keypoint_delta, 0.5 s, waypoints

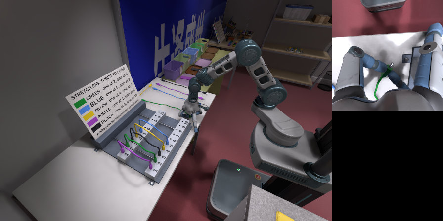R 164 713 735, 0 100 0, -98 0 -21, 11, tips 0 -15 126, 120 0 142, 0 15 126, -121 0 141. Base. Camera 1515, 1 66 75, 100 -1 0

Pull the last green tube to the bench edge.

R587482461455498519477494517t500503498i486500510m500495497r514500510 B500500500
